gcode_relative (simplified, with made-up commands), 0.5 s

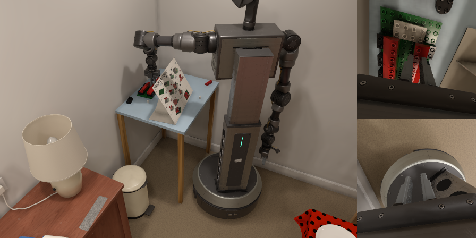R -71 -235 450, -16 0 -99, -89 43 15, 20. L 403 560 857, 0 0 -100, -41 -91 0, 14. Base. Camera -1473 481 2042, 77 -5 -63, -6 -100 0

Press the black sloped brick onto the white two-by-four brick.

T2 G91 G1 X-16.9 Y20.7 Z14.0 A-1.0 B-2.7 C12.5 S54.5
